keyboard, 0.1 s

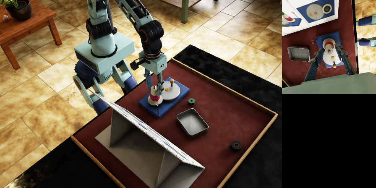R -4 804 775, 0 100 0, -71 0 70, 49. Base. Camera 1853, -6 73 68, 100 8 0

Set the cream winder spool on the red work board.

> s1
